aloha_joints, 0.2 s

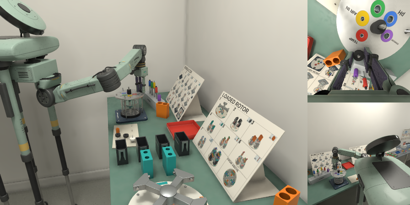R joints 11 105 -77 91 -75 103 -149, 646 314 177, 0 0 -100, -79 61 0, 28. Torso joints 617. Base. Camera 985 -1035 624, -18 91 -36, 98 18 -3
[0.184, 1.824, -1.336, 1.582, -1.305, 1.792, -2.600, 0.24, 0.617, 0.000, 0.000, 0.000]

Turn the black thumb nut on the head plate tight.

[0.195, 1.865, -1.374, 1.584, -1.268, 1.750, -2.070, 0.16, 0.617, 0.000, 0.000, 0.000]
